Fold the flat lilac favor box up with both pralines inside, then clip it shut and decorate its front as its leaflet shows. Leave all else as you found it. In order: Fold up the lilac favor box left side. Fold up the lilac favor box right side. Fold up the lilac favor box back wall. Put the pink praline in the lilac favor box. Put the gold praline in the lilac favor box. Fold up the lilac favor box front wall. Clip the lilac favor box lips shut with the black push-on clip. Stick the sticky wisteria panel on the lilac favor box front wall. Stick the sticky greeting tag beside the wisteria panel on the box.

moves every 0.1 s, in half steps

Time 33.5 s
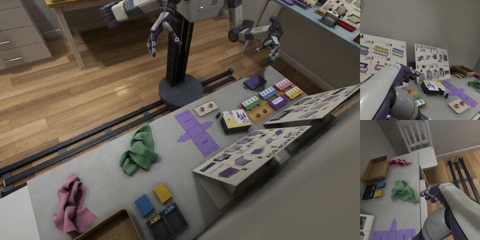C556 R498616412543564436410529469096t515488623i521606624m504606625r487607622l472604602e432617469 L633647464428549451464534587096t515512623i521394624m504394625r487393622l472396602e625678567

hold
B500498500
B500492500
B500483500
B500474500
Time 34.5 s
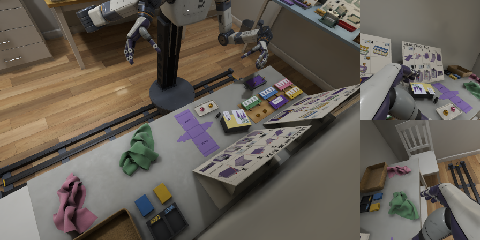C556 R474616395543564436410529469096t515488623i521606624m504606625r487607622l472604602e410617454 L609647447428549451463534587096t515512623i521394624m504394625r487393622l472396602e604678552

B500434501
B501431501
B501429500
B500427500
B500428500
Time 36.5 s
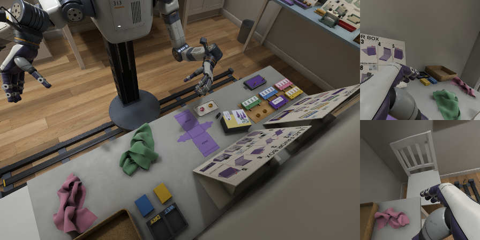C556 R395616340543564436410529468096t515488623i521606624m504606625r487607622l472604602e328617397 L529647392428549450463534587096t515512623i521394624m504394625r487393622l472396602e521678496

hold
hold
R500504500 L500504500
R502514500e500514500 L500514500e500514500
R500530500e500530500 L500530500e500530500
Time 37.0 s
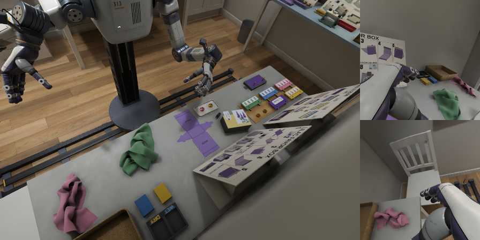C556 R394618340543564436410529468096t515488623i521606624m504606625r487607622l472604602e328618397 L529649392428549450463534587096t515512623i521394624m504394625r487393622l472396602e521679496

R500544500e500544502 L500544500e498542500
R500554500e500552504 L500554500e496546504
R500550500e500550502 L500550500e498544502
R500544500e500546502 L500544500e500542500
R500538500e500540500 L500538500e502540498
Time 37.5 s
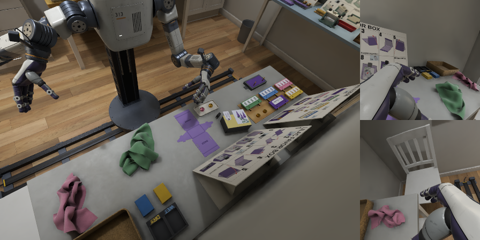C556 R394631340543564436410529468096t515488623i521606624m504606625r487607622l472604602e328631398 L529661392428549451463534587096t515512623i521394624m504394625r487393622l472396602e520691496

R500542500e500542500 L500542500e500542500
R500540500e500540500 L500540500e500542500
R500538500e500538498 L500538500e502542498
R500526500e500528496 L500526500e506538494
L500514500
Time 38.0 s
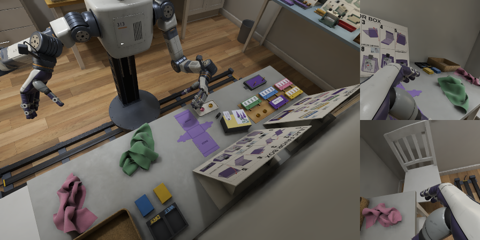C556 R394640340543564436410529468096t515488623i521606624m504606625r487607622l472604602e328641397 L529671392428549451463534587096t515512623i521394624m504394625r487393622l472396602e521701496

R500502500
hold
hold
hold
hold
Li499500500m500507500r500502500
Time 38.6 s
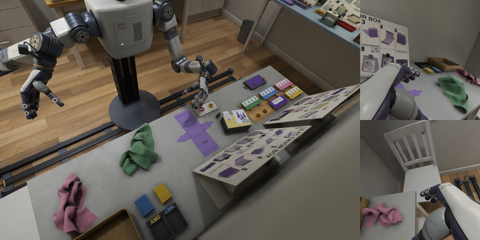C556 R394640340543564436410529468096t515488623i521606624m504606625r487607622l472604602e328641397 L529671392428549451463534587096t515512623i521394624m504394625r487393622l472396602e521702496

Li497500500m500533494r500520501l501508504
Li495500500m501555473r501551487l503537506
Lm502549457r502561457l507560486
Li497500500m502525462r502539448l506551460
Lm501507480r502513465l507523456
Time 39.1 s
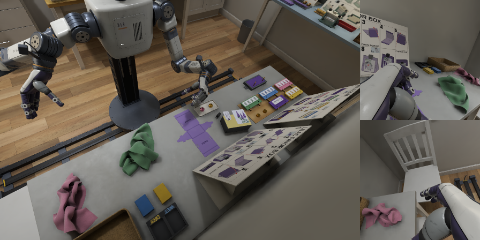C556 R394640340543564436410529468096t515488623i521606624m504606625r487607622l472604602e328641397 L529671392428549451463534587071t515512623i515395624m506456581r490460574l480461578e521702496

Lm500502493r501501486l501504475
Lm500500495r500500495l500500492
Ll500500498
Rt518509502i501507497m500503500r500501500 Ll500500498
Rt548539497i502520490m500516497r499508497l499502499 Ll500500498
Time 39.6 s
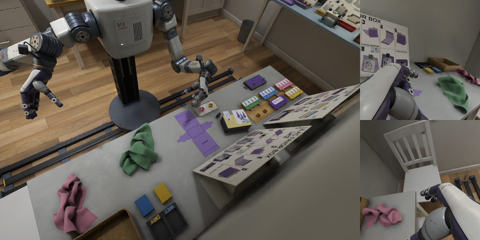C556 R394640340543564436410529468096t527493625i522609623m504609625r487608621l472604602e328641397 L529671392428549451463534587072t515512623i515395624m506456574r490460566l479462562e521702496

Rt558569479i504529482m500529491r498521491l496506496
Rt534586459i505530476m500536482r497525486l492512490 Ll500500499
Rt496576457i503518483m501528481r496525482l491514488
Rt481546472m501514489l492513487 Ll500499499
Rt484518490i500503496m500505495r499506495l496505495
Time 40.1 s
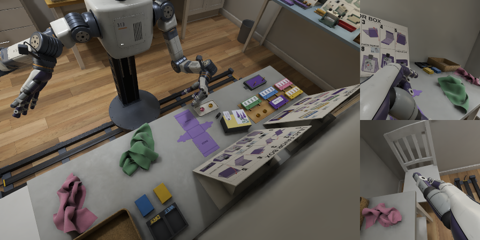C556 R394640340543564436410529468032t564599577i526640602m505651604r483641601l461621588e328641397 L529671392428549451463534587072t515512623i515395624m506456574r490460566l478461560e521702496

Rt493502501i497493507m499494505r500499501l499502497
Rt495488509i491464523m499453522r501478514l500492507
Rt488474512i491431525m500409504r504427513l505458517
Rt477462507i495424512m502411469r506406477l514426498
Rt468457494i500451501m503447454r506432450l515434468
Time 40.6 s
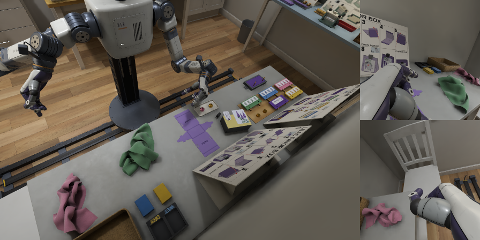C556 R394640340543564436410529468000t541569588i516560628m505551597r488549598l473557597e328641397 L529671392428549451463534587072t515512623i515395624m506456574r490460566l478461560e521702496

Rt478471493r503475459l504464460
Rt487484497i500496499m501497490
Rt494497498i500498499m500499494r500500494l503499492
R500500500500498500500t497497498m500500495r500501495l501500495 L502500498500500498500t500495501i500509501
R500502498498484500500t498498499i501496499l501501496 L508502492498502492500t500488502i500516500
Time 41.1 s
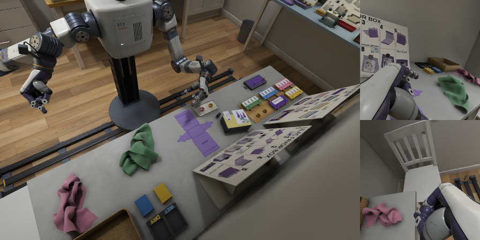C556 R394639340544564437410529467000t522545581i517549625m506544575r490540567l478538561e328641397 L529671392429550451464534587065t515509624i515402625m506456574r490460566l478461560e521702496

R502504496496470502500t499499499i500499500 L514504484498504484500t500486501i500515496
R502506494494464502500 L516504480498506478500t500489498i500509494
R502504494494462504500i499500500 L518506480498506476500t500491492i500505493
R500504494494462504500i500499500 L520506482496506478500t500492497i500506497
R502504494494464502500i500499500 L518506480496506478500t500484502i501516495m500500497r500499498l501500498
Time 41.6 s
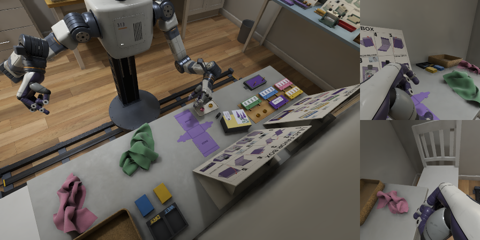C556 R395641339561563452425525438000t521544580i517547624m506544575r490540566l478539560e329658405 L534672387437561453476542587038t515490621i515419617m506456574r490460566l478461560e527699492

R502504494494464502500i500501500 L518506480498506478500t500502501i500499499m500501500r500499500l501500500
R502504492494462502500i500501500 L518504480498506478500t500502494i500494501m500500501
R502504494494462502500 L518504482498506480500t500494497i500502500m500500499r500500499l500500499
R504504494492464502500i500502501e504522520 L518506482496506480500t500503497i500497499m500500501r500501500l500501500
R506504494492464502500i500502501 L518504480496506478500t500501499i500500499m500500501
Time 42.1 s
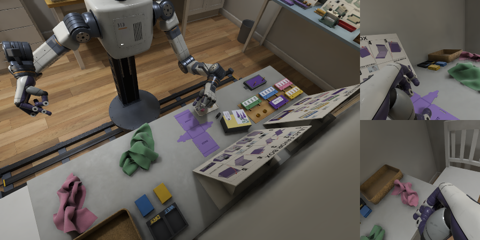C556 R397642338573562471450519416000t521544580i518547624m506544575r490540566l478539560e331667411 L539674382447572454490548587034t515487619i515420616m506457574r490460565l479461559e533695488

R508506496492464504500 L516506480498506478500t501495498i501505500m500500498r500500498l500500499
R514506496490464504500 L516506480498506478500t500502497i500497500m500499500r500499500l500499500
R518506498488464504500 L518506482498506478500m500500501l500500501
R522508500486466504500 L518504482498508478500t499506498r500500502
R528510503482468504500 L518504480498508478500
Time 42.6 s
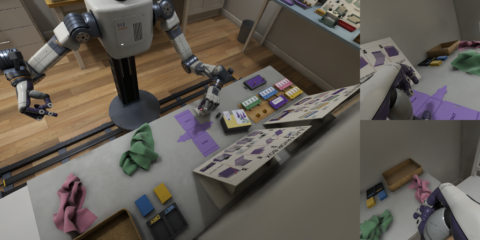C556 R402643339577563489480508402000t521544580i518548625m506544575r490540566l478539560e332671413 L545676377460580456506550586039t515490615i515416616m506456574r490460566l478461560e537690483

R534512505480470504500 L516506480498506478500
R540514507478470504500 L516506482498506478500
R546514511476472504500 L516506482498506478500
R550514513472474503500 L516506482498506478500
R556516515470478503500 L518506482498506478500
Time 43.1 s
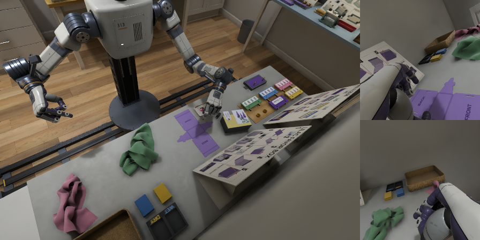C556 R413647341576565495505486401000t521544580i518548625m506544575r490540566l478539560e335676415 L549678372474586457520549585039t515490615i515416616m506456575r490460566l478461560e541686479

R560518515468480501500 L518506482498508480500
R564520519466484499500e516526520 L516506480498508478500
R566520521466486499500e518528520 L516506480498506478500
R568520523466488499500 L516506482500506478500
R570520521464488499500 L516506484500506480500
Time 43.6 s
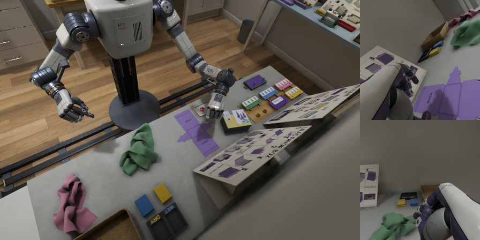C556 R431652345576563486519457412000t521544580i518548625m506544575r490540566l478539560e340683419 L554680367488590457535544582039t515490615i515416616m506456575r490460566l478461560e544681475

R572524521464488499500 L514506486500506484500
R576524523464490499500 L508504490500504488500
R583524528464490499500
R591526530464490501500
R595528528468490505500
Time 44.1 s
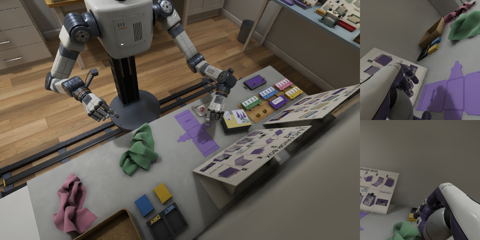C556 R453659351577558473528431433000t521544580i518548625m506544575r490540566l478539560e351692421 L556680365494590457540541582039t515490615i515416616m506456575r490460566l478461560e545679473

R600530526472492507500
R601532528476494510500
R599530528480494510500
R601530528484496512500
R600528526488500514500
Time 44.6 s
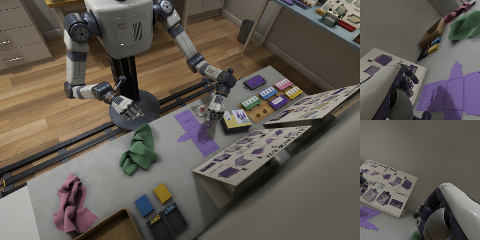C556 R479667357573559466538423448000t521544580i518548625m506544575r490540566l478539560e373702420 L556680365494590457540541582039t515490615i515416616m506456575r490460566l478461560e545679473

R602530526492502516500
R604530526496502518500e602516508 L502500500
R604530526498504518500e586502486
R602530526498504518500e571492467
R600530524496504518500e567484457
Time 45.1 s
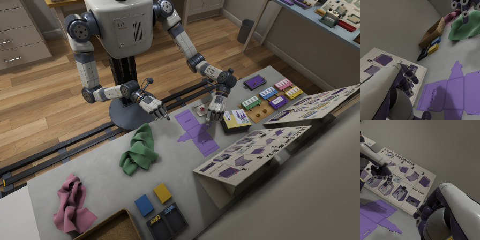C556 R506675363562569462549428450000t521544580i518548625m506544575r490540566l478539560e397705418 L556680365494590457540541582039t515490615i515416616m506456575r490460566l478461560e545679473

R602530524496504518500e569478451
R600530526498504518500e571470447
R596528524498504518500e571464447
R580522520498504514500e561464455
R554516513498502510500e543472467
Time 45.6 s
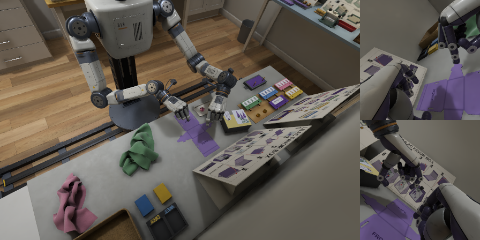C556 R530683368549576457557435449000t521544580i518548625m506544575r490540566l478539560e415697406 L556680365494590457540541582039t515490615i515416616m506456575r490460566l478461560e545679473

R526508507e520486482
R508502502e506494492
hold
hold
R500524502 L500524502
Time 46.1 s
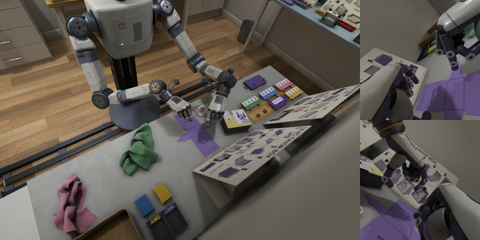C556 R532683369548576457557435450000t521544580i518548625m506544575r490540566l478539560e418695403 L556680365494590457540542581039t515490615i515416616m506456575r490460566l478461560e545679473

R500546502 L502546504
R502560504 L502558506
R502554504500498500500 L504552506
R502544502 L502542504
R500530500 L502530502
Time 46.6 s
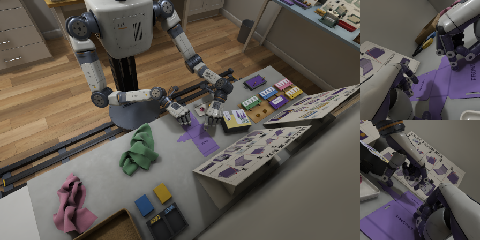C556 R532697370548577458558436450000t521544580i518548625m506544575r490540566l478539560e415699408 L557693366494590457540542581039t515490615i515416616m506456575r490460566l478461560e542683476

R500516500 L500516500
R498506500 L498504498
R492504500 L492502498
R484502498 L484502498
R476502498i500498499 L476502498
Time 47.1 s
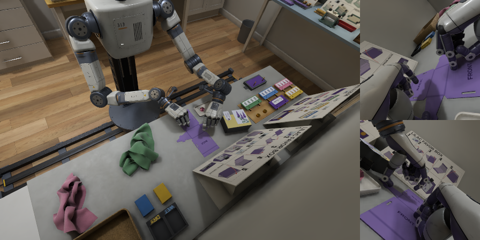C556 R530697370549576458558435450000t521544580i517550625m506544575r490540566l478539560e413699408 L555694366494590457540541582039t514490615i515416616m506456575r490460566l478461560e541684477

R472502497 L472502497t501501501
R474502497i500497499 L474502497
R480502496 L480502498
R488502498i500497499 L488502498t501502500
R494502498 L494500498
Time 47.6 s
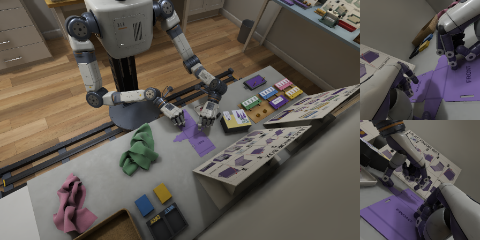C556 R525698370549576458558435450000t521544580i517549625m506544575r490540566l478539560e408700408 L549694366494590457540541582039t515490615i515416616m506456575r490460566l478461560e539686477

R498504498i500497499 L500492500t501502500
R500506498i500496499e498498494 L506480504
R500510498 L524476514498498500500
R500512498 L540482525t500499500
Ri500496499 L543496529
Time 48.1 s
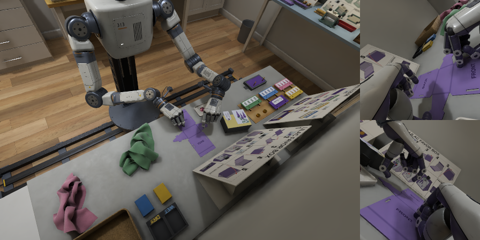C556 R525698370549576458558435450000t521544580i517549625m506544575r490540566l478539560e407700408 L555690370494590457540542582040t515491616i515416616m506456575r490460566l478461560e542685479

R500512498 L538506525
L524508514
Ri501494498
hold
Ri501493498
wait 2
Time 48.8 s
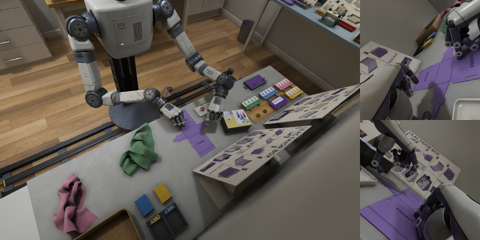C556 R525698370549576458558435450000t521544580i517550625m506544575r490540566l478539560e407700408 L559691372494590457540542582039t515490616i515416616m506456575r490460566l478461560e543685482

Ri501493497
Ri501492497 L502502498
hold
hold
hold
Ri501492497 L508512496
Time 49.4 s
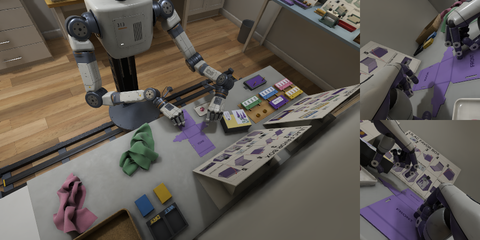C556 R525698369549576458558435450000t521544580i517549625m506544575r490540566l478539560e407700408 L559691372494590457540542582039t515490616i515416616m506456575r490460566l478461560e543685482

Ri501491497 L512522496
L508520496
L500514496
L494508494
L494504494
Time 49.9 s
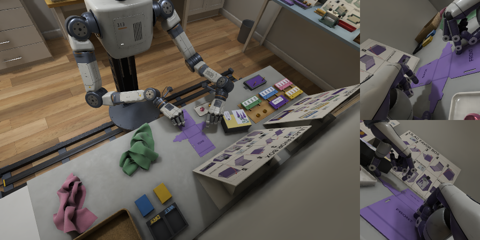C556 R525698369549576458558435450000t521544580i517548625m506544575r490540566l478539560e407700408 L560694371494590457540542582039t515490615i515416616m506456575r490460566l478461560e543685481

L494502494t500501500
L496502496
L496498496
L498494498
L498480496
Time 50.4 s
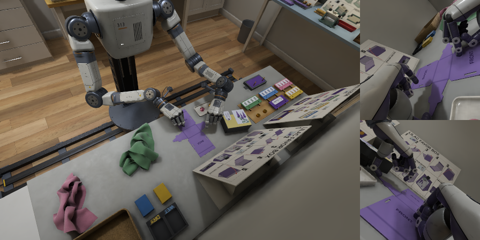C556 R525698369549576457557435450000t521544580i517548624m506544575r490540566l478539560e407700408 L559693371494590457540542582040t514492616i515416616m506456575r490460566l478461560e543685481

L496466496t502499500
Ri501493498 L490454490
L482450486e500488478
L474452479
L472458479t503498500
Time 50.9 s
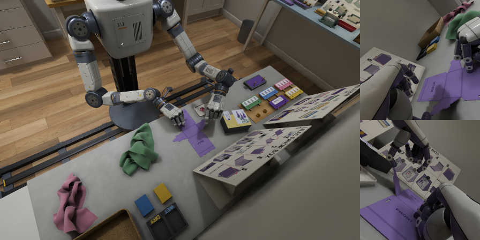C556 R525698369549576457558435450000t521544580i517548625m506544575r490540566l478539560e407700408 L554681368494590457540542582040t515491616i515416616m506456575r490460566l478461560e544682477

Ri501491497 L498482498
L532506521t500499500
L543540529t499500500
Ri501493497 L536560523t499501500
Ri501494498 L520550512
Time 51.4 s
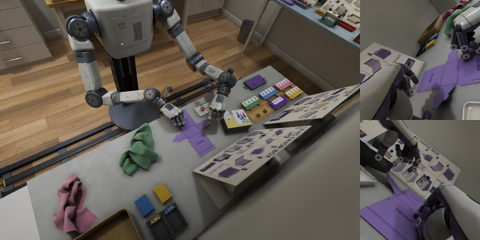C556 R525698369549576457557435450000t521544580i517547624m506544575r490540566l478539560e407700408 L561688372494590457540542582039t516490616i515416616m506456575r490460566l478461560e544683480

L508518502
hold
hold
Ri501493497 L498522496500502500500
L492538492
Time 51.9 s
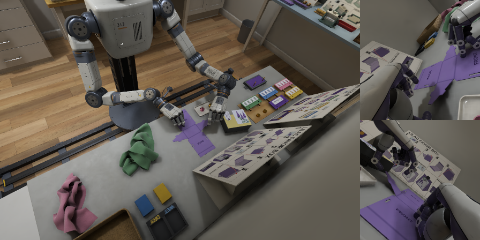C556 R525698369549576457557435450000t521544580i517548625m506544575r490540566l478539560e407700408 L561691372494590457540542581039t515491616i515416616m506456575r490460566l478461560e544683480

L482534486
L476510482
Ri501493498 L474490481
L476478482500498500500
L478466482498494502500
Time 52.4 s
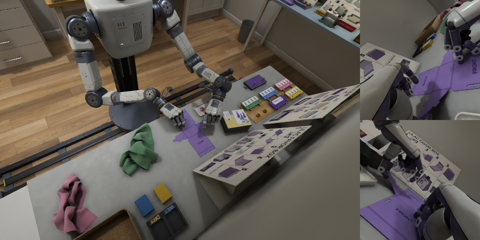C556 R524698369549576458558435450000t521544580i517549625m506544575r490540566l478539560e407700408 L555691368494590456540542582039t515491616i515416616m506456575r490460566l478461560e541685478

Ri501491497 L478460482496490502500
L472460477496488502500
L465466471496488502500
Ri501493497 L459478467494488502500
L457490465494486502500
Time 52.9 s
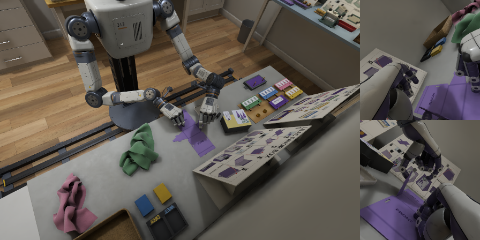C556 R525698369549576457557435450000t521544580i517547624m506544575r490540566l478539560e407700408 L546682361497588452530547583040t515491616i515416616m506456575r490460566l478461560e538686475

Ri501493497 L457504467494486502500
Ri501493497 L459514467494488500500e472516491
L463526471496492500500e488510498
L466532475e502502502
L476536482e508498506
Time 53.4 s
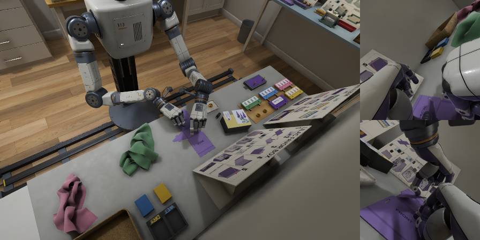C556 R525698369549576457557435450000t521544580i517547624m506544575r490540566l478539560e407700408 L536687354500586449523550584040t515491616i515416616m506456575r490460566l478461560e533688473

L482534486e502500504
L490528492
L494520496
L498512498
hold
hold
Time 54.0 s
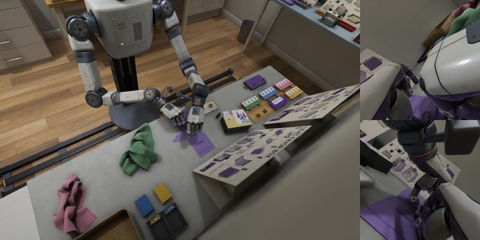C556 R525698369549576457557435450000t521544580i517547624m506544575r490540566l478539560e407700408 L534692353501586449523550584039t514490615i515416616m506456575r490460566l478461560e533689473

Ri501494498
hold
Ri501495498
Ri501495498
Ri501495498
Ri500496499 Lt501501501
L500504498
L504490498
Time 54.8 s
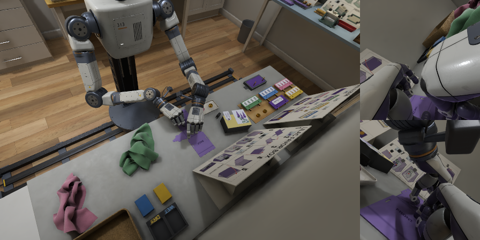C556 R524698369549576458558435450000t521544580i517549625m506544575r490540566l478539560e407700408 L533691353501586449523549584039t514490616i515416616m506456575r490460566l478461560e533689473

Ri501494497 L510474502t502502500
L520458510t501501500
Ri501493497 L528450519t500500499
Ri501493497 L539454527502506500500t499499500
L547464533506512500500
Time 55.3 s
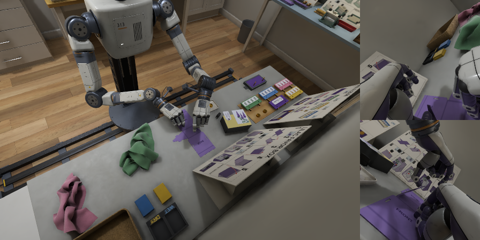C556 R524698369549576458558435450000t521544580i517549625m506544575r490540566l478539560e407700408 L540680357499586450526549583039t515491615i515416616m506456575r490460566l478461560e538685474

L553484535506512498500
Ri501492497 L547496531504510498500
L530502521502506500500
Ri501491497 L510502506
hold
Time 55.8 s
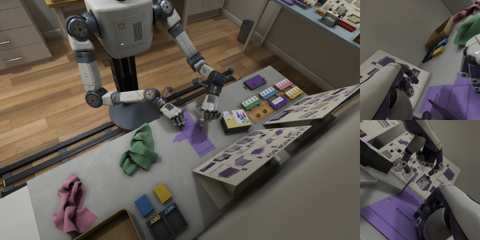C556 R524698369549576458557435450000t521544580i517549625m506544575r490540566l478539560e407700408 L548679363497588452531547583039t515490616i515416616m506456575r490460566l478461560e545681478

Ri502490496
hold
hold
R502500500i501490496 L481502526
R502486496 L463504551500498500500
R498464484504494508500i502490496 L457508557498488502500
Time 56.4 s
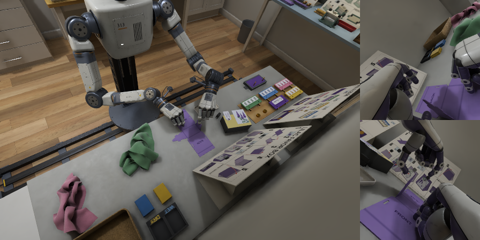C556 R525697369549577458558436450000t521544580i518542622m506544575r490540566l478539560e407700407 L544680368497588452531546583039t515490616i515416616m506456575r490460566l478461560e545684483

R497448468508486514500i501496498 L461510547494478504500
R495452454510478518500i500502501 L467514533490472506500
R493470450510474520500i499503502 L474516521488472506500
R493482452506470518500i499504502 L478516514488470506500
R493488456502468514500i499503501 L480514512488470506500
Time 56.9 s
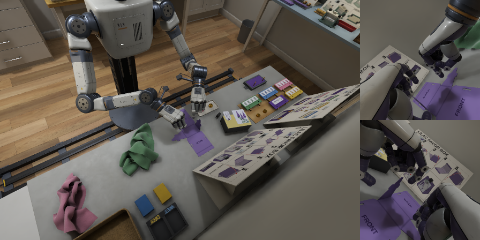C556 R523688359543586472576449459000t521544580i518544623m506544575r490540566l478539560e405685386 L537683376505583445508555583039t515490616i515416616m506456575r490460566l478461560e533696494

R493492460500466512500 L480516512490470506500
R493496464498466510500i500503501 L482516510490470506500
R495500468498466506500 L484516510490468506500e408534506
R495500470498466506500 L482516510490470506500e418526508
R495500470496466506500 L486512508492476504500e440518509
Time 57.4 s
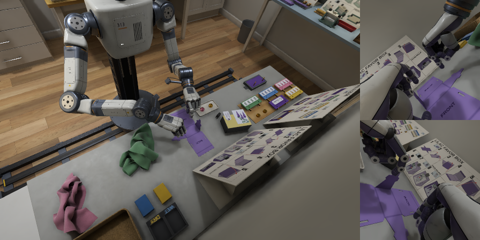C556 R521687350542589483589456486000t521544580i518548625m506544575r490540566l478539560e399668372 L532686379516578440482562576039t515490616i515416616m506456575r490460566l478461560e511705497

R495502470496466504500 L490508506494482502500e460512505
R496502476496474502500 L496504502
R496500484498482502500e504476488
R498500494498490502500
hold
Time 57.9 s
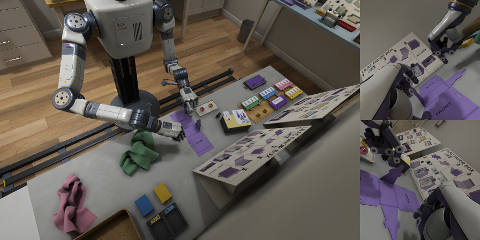C556 R520687345542590489591458506000t521544580i518548625m506544575r490540566l478539560e399659367 L531687380521577439475564573039t515490616i515416616m506456575r490460566l478461560e506707498

hold
hold
R502500500
hold
L500500502
hold
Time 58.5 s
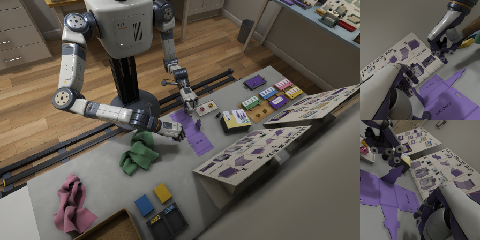C556 R520687345542590489591458506000t521544580i518548625m506544575r490540566l478539560e399660367 L531687380520577439476564573039t515490616i515416616m506456575r490460566l478461560e506707498

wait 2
Rt500500502i499503501 L500500500
Rt499498518i498517504
Rt497481538i497537503
Rt495458540i498547499
Rt496449522i500539495l501500500
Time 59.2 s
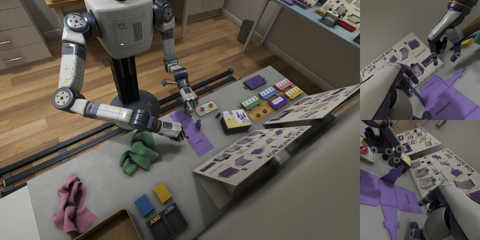C556 R520687345542590489591458506037t517515624i515590628m506544575r490540566l478539560e399660367 L531687380520577439476564573039t515490616i515416616m506456575r490460566l478461560e506707498

hold
Rt499482498
hold
hold
hold
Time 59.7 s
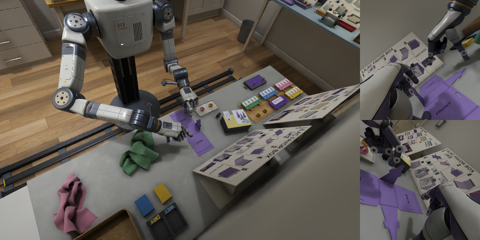C556 R520687345542590489591458506069t515488623i515601625m506544575r490540566l479539560e399660367 L531687380520577439476564573039t515490616i515416616m506456575r490460566l478461560e506707498

Lt515493502i500492501m500500505r500500501
Lt541474499i502475502m498489531r500502514l500500504
Lt553452486i505455491m497446550r496476546l496492530
Lt540437469i508454481m498403527r493425547l487457543
Lt507435462i509470481m501406491r493397510l477425522
